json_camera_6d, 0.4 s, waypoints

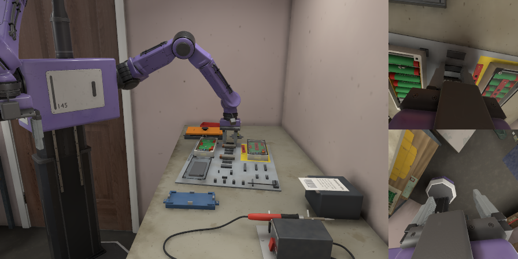R -416 45 623, 0 96 27, -70 20 -69, 94. L 172 68 1306, 2 96 27, 98 3 -18, 40. Base. Camera 439, -1 -96 -27
{"right": {"position": [-0.416, 0.045, 0.623], "rotation": [0.717, 0.186, -0.672, -0.697, 0.196, -0.689], "gripper": 0.094}, "left": {"position": [0.172, 0.068, 1.306], "rotation": [0.180, -0.269, 0.946, 0.983, 0.029, -0.179], "gripper": 0.040}, "base": [0.000, 0.000, 0.000]}

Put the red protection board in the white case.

{"right": {"position": [-0.417, 0.045, 0.623], "rotation": [0.717, 0.185, -0.672, -0.697, 0.197, -0.689], "gripper": 0.094}, "left": {"position": [0.163, 0.069, 1.306], "rotation": [0.185, -0.267, 0.946, 0.983, 0.046, -0.179], "gripper": 0.000}, "base": [0.000, 0.000, -0.001]}
